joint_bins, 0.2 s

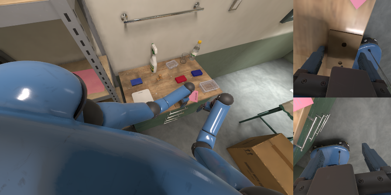R joints 6 16 96 0 -113 -6, 523 -261 71, 0 0 -100, 0 -100 0, 94. L joints -30 36 55 0 -91 -14, 565 -63 14, 0 0 -100, -70 -71 0, 84. Torso joints 680. Camera 90 29 788, 44 21 -87, 44 -90 0

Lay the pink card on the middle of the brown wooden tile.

120 143 107 128 135 134 233 135 121 162 128 102 121 255 128
